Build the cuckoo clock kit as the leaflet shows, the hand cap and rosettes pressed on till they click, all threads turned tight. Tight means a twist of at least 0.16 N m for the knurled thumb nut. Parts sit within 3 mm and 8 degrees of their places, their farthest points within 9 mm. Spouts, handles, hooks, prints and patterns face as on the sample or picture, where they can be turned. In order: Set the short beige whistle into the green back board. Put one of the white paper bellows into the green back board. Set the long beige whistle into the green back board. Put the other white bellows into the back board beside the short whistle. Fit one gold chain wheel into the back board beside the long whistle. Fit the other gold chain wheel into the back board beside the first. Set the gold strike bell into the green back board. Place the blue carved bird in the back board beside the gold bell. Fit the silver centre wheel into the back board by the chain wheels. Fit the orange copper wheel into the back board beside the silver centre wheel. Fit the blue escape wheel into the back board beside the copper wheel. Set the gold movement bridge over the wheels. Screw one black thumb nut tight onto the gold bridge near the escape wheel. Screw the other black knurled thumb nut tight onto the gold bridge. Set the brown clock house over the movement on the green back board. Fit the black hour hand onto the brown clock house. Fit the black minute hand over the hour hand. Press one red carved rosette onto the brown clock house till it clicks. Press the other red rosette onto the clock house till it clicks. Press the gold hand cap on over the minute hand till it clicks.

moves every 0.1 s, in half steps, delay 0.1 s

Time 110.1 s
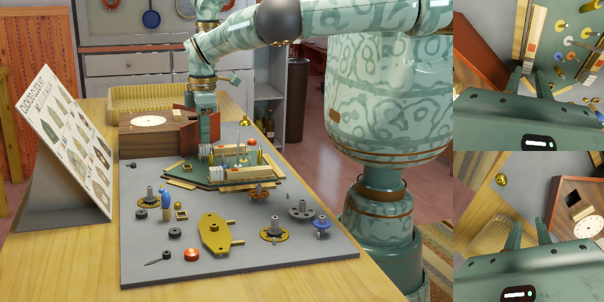C521 R489573595500600499467500405029e530501651 L486594526500600500515500401029e524517467

L457476408500532500500
L455492402498536499500
L452494399498536499500
L452492402500536500500
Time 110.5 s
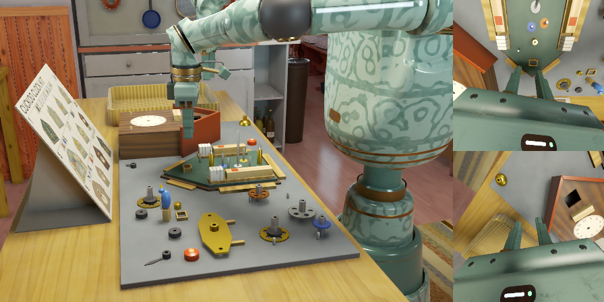C521 R489573595500600500467500405029e530501651 L476589507500600500490500400029e526517455

L454492400500536500500
L454492400500536500500
L454498403500536500500
L461520419499530502500
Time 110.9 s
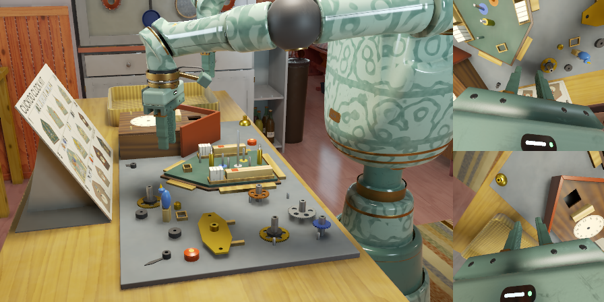C521 R489573595500600500467500405029e530501651 L466587486501600501465501406029e528520450

L471542436499522502500
L483548465499514502500
L495540488
L500530500
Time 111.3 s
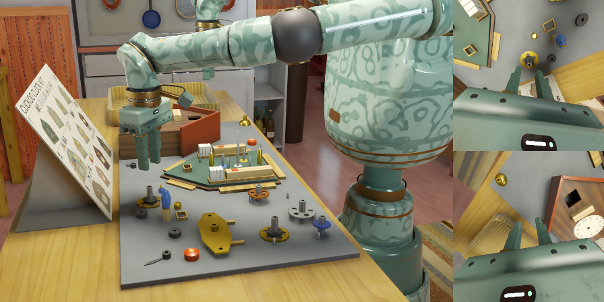C521 R489573595500600500467500405029e530501651 L460594474501600501452501413029e528526452

L500520503
L500512503
hold
hold
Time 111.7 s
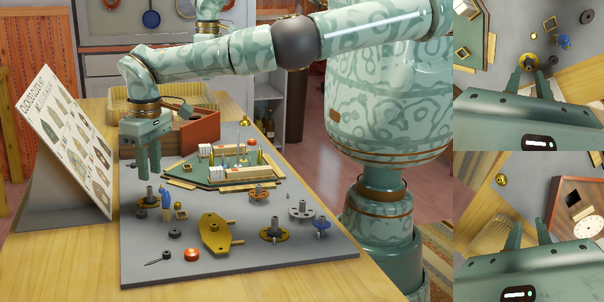C521 R489573595500600500467500405029e530501651 L460597474500600501452501413029e528527453

hold
hold
L498518499
L496534499
L496540502
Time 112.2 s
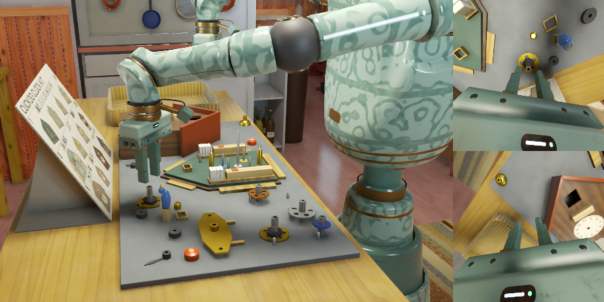C521 R489573595500600500467500405029e530501651 L460601474500600500452500412029e528529455

L500536503
L502528501500500500500
L500518500
L500510500
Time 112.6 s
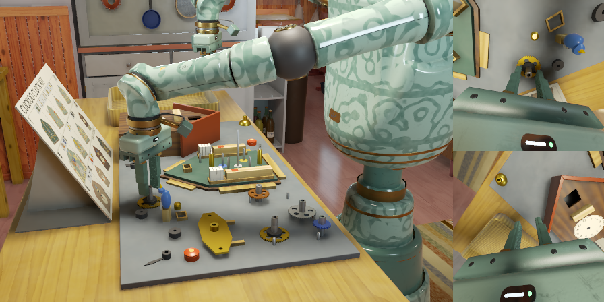C521 R489573595500600500467500405029e530501651 L460607475500600501452501412029e528533459

hold
L500502500
hold
L500502500500500500470
hold
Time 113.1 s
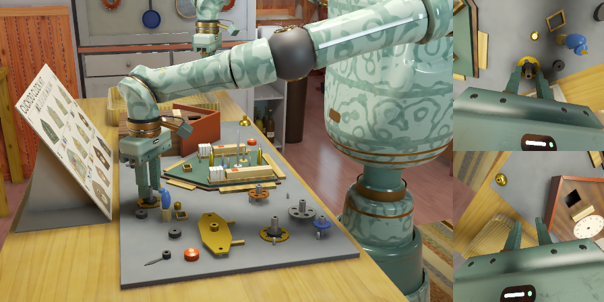C521 R489573595500600500467500405029e530501651 L460607475500600501452501412026e528533459

hold
hold
hold
hold
L500476500
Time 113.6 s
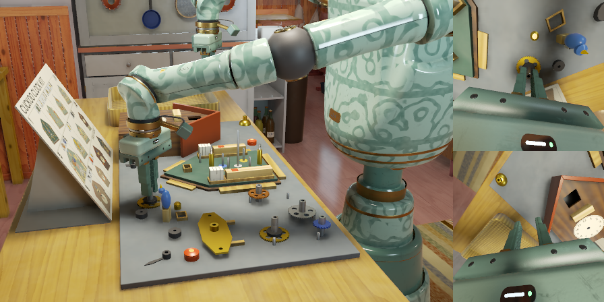C521 R489573595500600500467500405029e530501651 L460607475500600500452501412011e528533459

L503450503e497462466
L518426513e501444443
L540418524
L564426539
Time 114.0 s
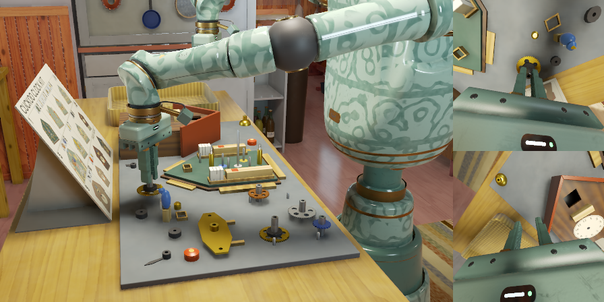C521 R488573595500600500467500405029e530501651 L462595476500600500452500412011e528523448

L582444549
L591454556
L591458556
L591458556
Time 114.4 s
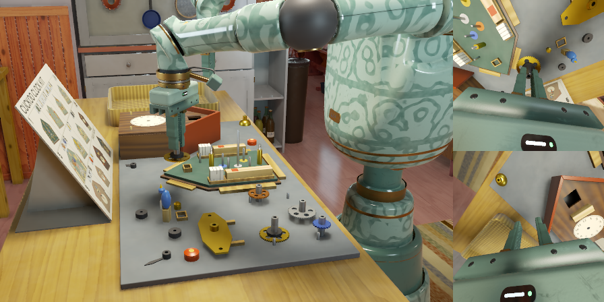C521 R489573595500600500467500405029e530501651 L479583487500600500452500412011e532514438

L591458556
L591458556500500500500
L591462556
L593478558
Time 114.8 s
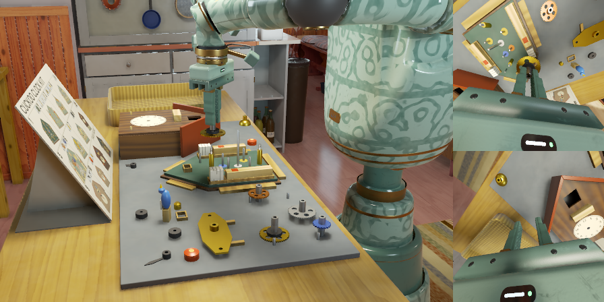C521 R489573595500600500467500405029e530501651 L498574498499600500452500412011e533505436

L588504554
L561548539
L533584523
L513590509
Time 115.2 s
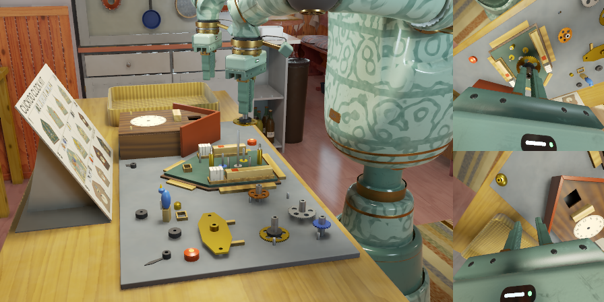C521 R489573595500600500467500405029e530501651 L513578508500600500452500412011e531508440

L506572502
L503546500
L500526500
L500512500
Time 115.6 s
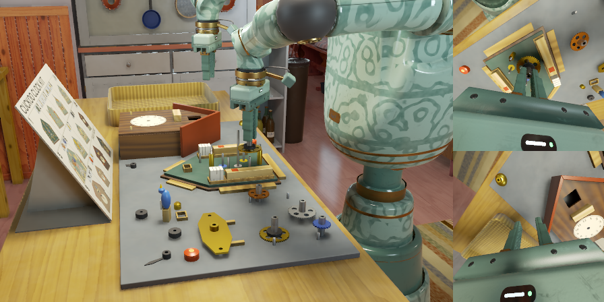C521 R489573595500600500467500405029e530501651 L515592508500600500452500412011e530516441

hold
hold
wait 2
L503508500
L504516498501500498500
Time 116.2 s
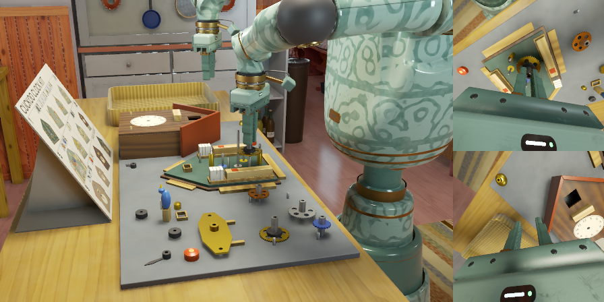C521 R489573595500600500467500405029e530501651 L514593508500600500452500412011e530516441

L503518500
L500518500
L500522500
L501528498
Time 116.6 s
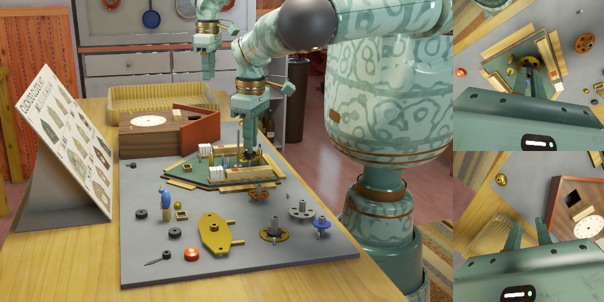C521 R489573595500600500467500405029e530501651 L515596508501600501452501412011e531519441

L503532500
L502532501
L500528500
L501520498
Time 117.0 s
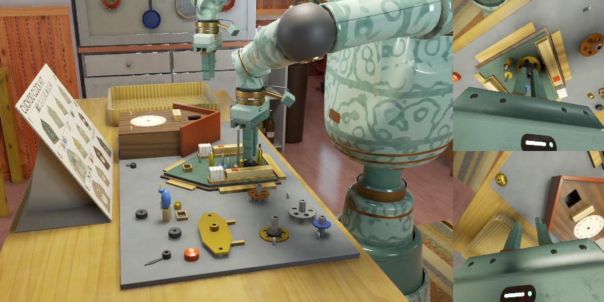C521 R489573595500600500467500405029e530501651 L515603508501600501452501412011e531524442

L501510498
hold
hold
L501508498500500500511
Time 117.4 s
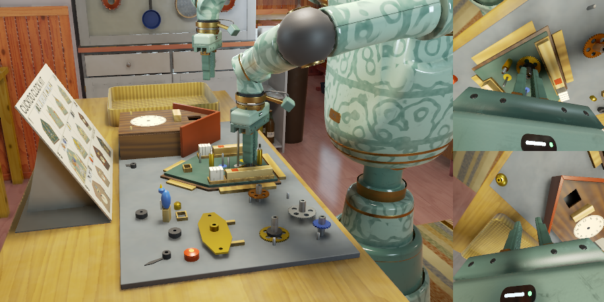C521 R489573595500600500467500405029e530501651 L515604508501600501452501412011e531524442

hold
L502506501
L502500501
L502496501
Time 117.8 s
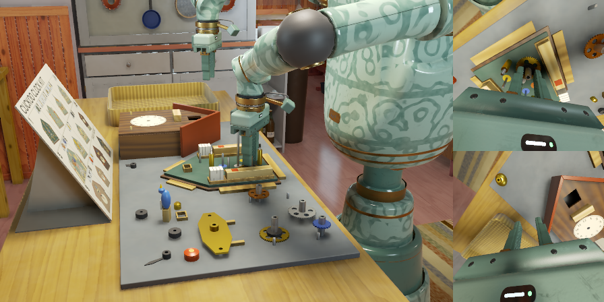C521 R489573595500600500467500405029e530501651 L515605508501600501452501412022e531524442

L500478500
L501458496
L504438477
L505432454
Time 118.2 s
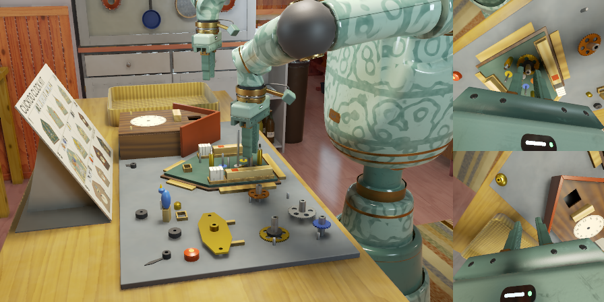C521 R489573595500600500467500405029e530501651 L515596506501600501452501412022e531518439

L508452426
L511478404498500499503
L511492394
L511494391
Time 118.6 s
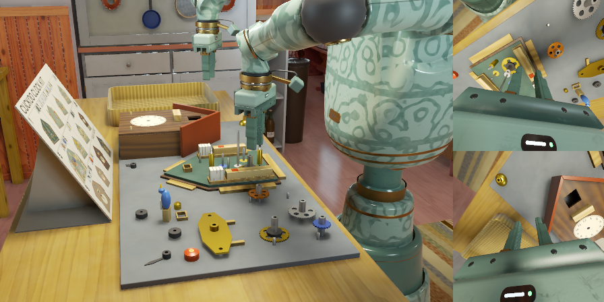C521 R489573595500600500467500405029e530501651 L517589488501600501452501412025e541512423

L513496393
L513496393500500500503
L513494393
L513494393497500500500
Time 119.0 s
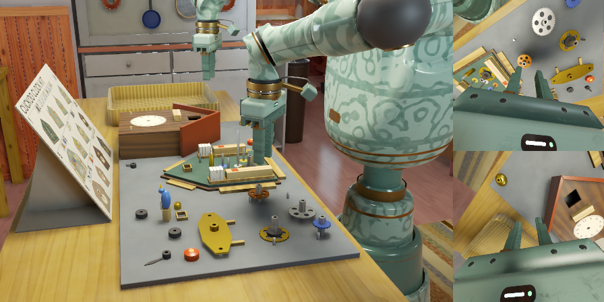C521 R489573595500600499467500405029e530501651 L519587465500600502452502412028e559512407

L513496395
L512504400
L510526417498500499500
L506550440498500499503
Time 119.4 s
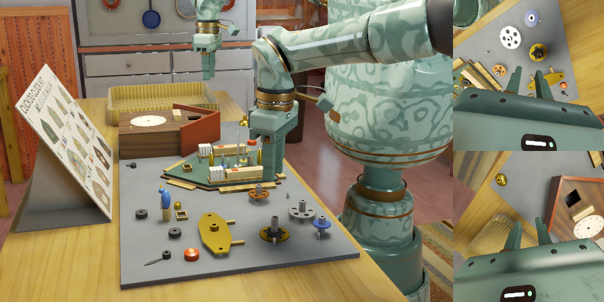C521 R489573595500600499467500405029e530501651 L522588445500600501452501413028e574514399

L502550470
L501536490
L500524500
L502518501
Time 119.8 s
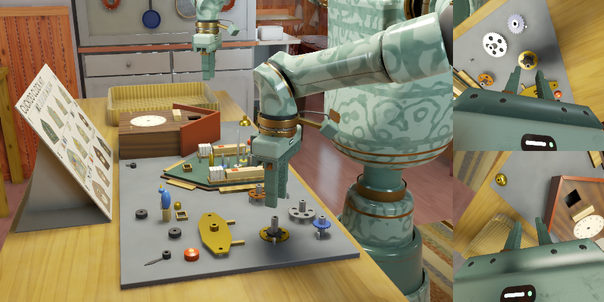C521 R489573595500600500467500405029e530501651 L522596441501600500452501412031e575517399

L500510500
hold
L502502501
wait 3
L500518503
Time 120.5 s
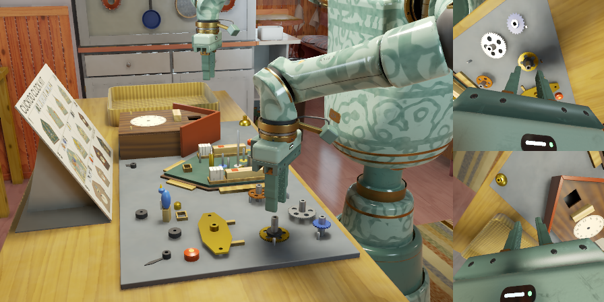C521 R489573595500600500467500405029e530501651 L522598441501600500452501412031e575518399

L500534503
L500540503
L500536500
L500528500
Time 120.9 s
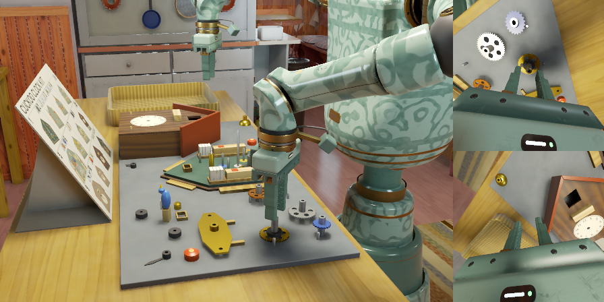C521 R489573595500600500467500405029e530501651 L522603441501600500452501412031e573520400

L500518500
L500510500
hold
hold
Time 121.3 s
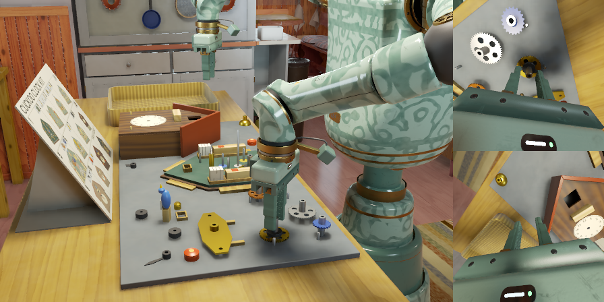C521 R489573595500600500467500405029e530501651 L522607441501600500452501412031e573522400

L500502500500500500469
hold
hold
hold
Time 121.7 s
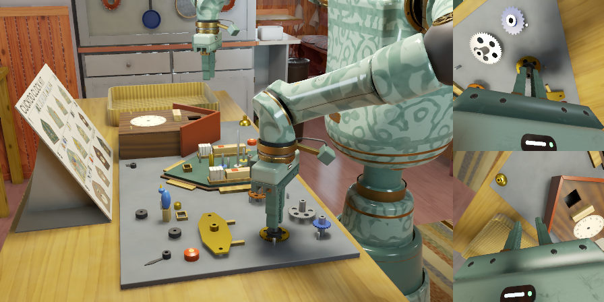C521 R489573595500600500467500405029e530501651 L522607441501600500452501412011e572522400

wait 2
L502478501
L502452504
L499430520
L495422543
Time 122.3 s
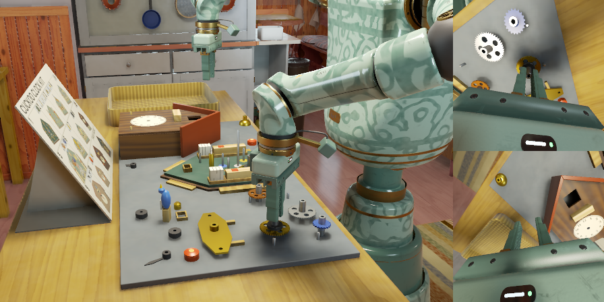C521 R489573595500600500467500405029e530501651 L522600442501600500452501412011e574518399

L490434570e456462518
L488454595
L489466603
L487468605
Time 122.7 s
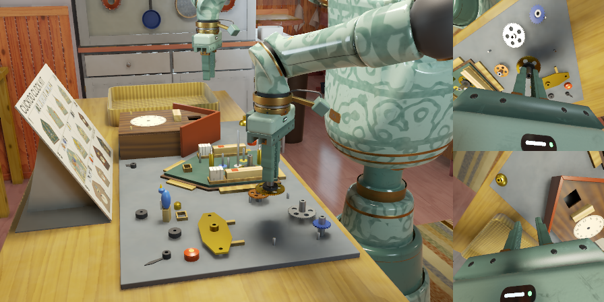C521 R489573595500600500467500405029e530501651 L520588458501600500452500412011e561512405

L487466605502500501500
L489468606
L489468606
L489468603
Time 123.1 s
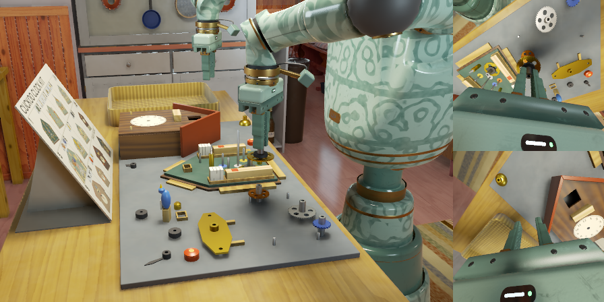C521 R489573595500600500467500405029e530501651 L517580480501600500452500412011e545506419

L489468603
L489468603
L489468603
L490474602
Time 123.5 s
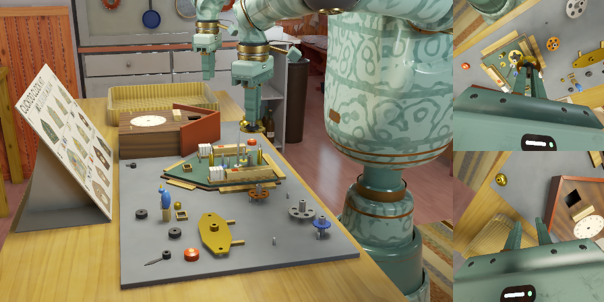C521 R489573595500600500467500405029e530501651 L514573502501600499452500412011e533500438

L491500597
L490534586
L493570554
L496590523
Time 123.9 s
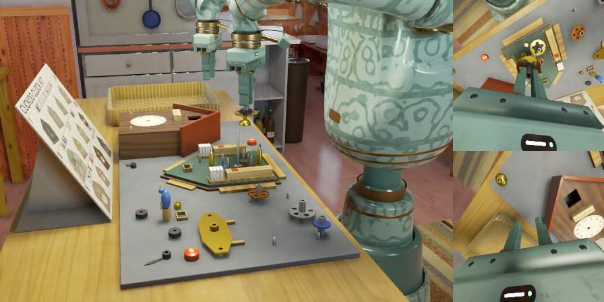C521 R489573595500600500467500405029e530501651 L512576521501600499452500412011e527503455

L499582504
L500562497
L503540497
L501522498
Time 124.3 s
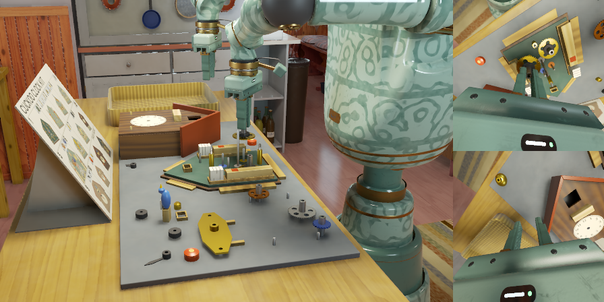C521 R489573595500600500467500405029e530501651 L512590523501600500452500412011e526512456

L501512498
hold
hold
hold
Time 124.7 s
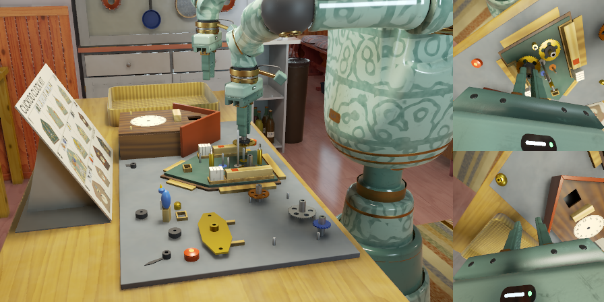C521 R489573595500600500467500405029e530501651 L512593523501600500452500412011e526514456

hold
L500508497
L498514496501502498500
L500516497
L501518498
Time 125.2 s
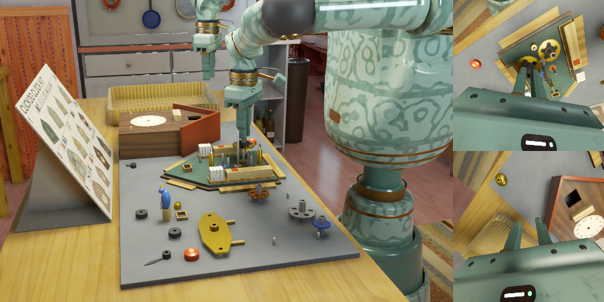C521 R489573595500600500467500405029e530501651 L512595522501600500451501413011e526516456

L501522498
L500528500
L500534500
L500534500
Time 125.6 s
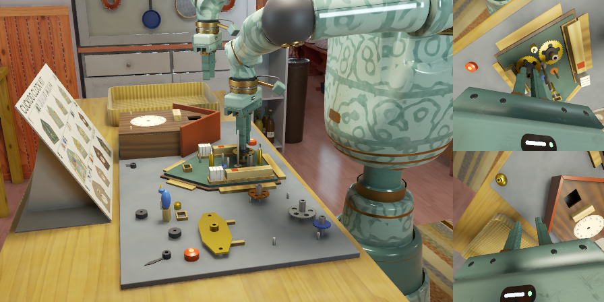C521 R489573595500600500467500405029e530501651 L512599522501600500451501413011e526518456

L501528498
L501520498
hold
L501506498
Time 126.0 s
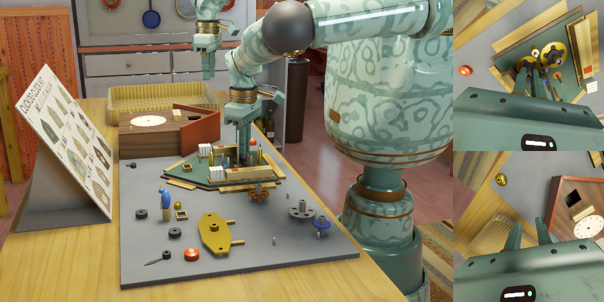C521 R489573595500600500467500405029e530501651 L512604522501600500451501413011e526522457

hold
hold
L500506500500498500510
hold
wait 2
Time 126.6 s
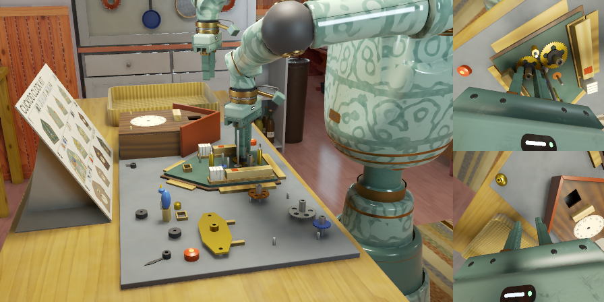C521 R489573595500600500467500405029e530501651 L512605522501600500452501412021e526522457

R510506503 L503488500
R528516508e517520517 L503466500
R550530516 L500436500
R571542524 L500410500
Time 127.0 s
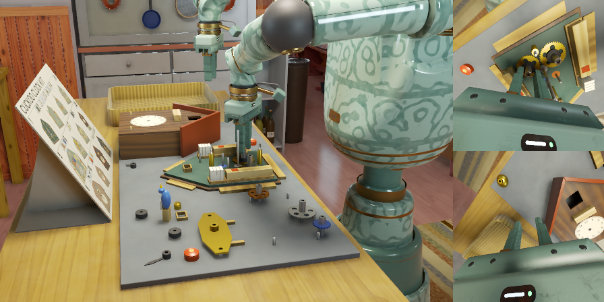C521 R492576596500600500467500405029e534504654 L512599522501600500452501412021e526517456

R585548527e564544542 L499396492
R589550528 L492398475500498500500
R579554525 L482416448500494500500
R557560517 L471446420500490500500
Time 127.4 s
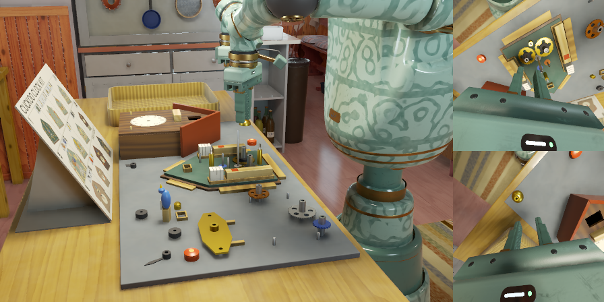C521 R510586602500600500467500405029e547513662 L510578519500600501453501412021e528502449

R535558509 L462474402500488500500
R516544503 L459494394498486499500e532508425
R504528501 L459502394498486499500e534514429
R500520500 L460504393500486500500e536508436
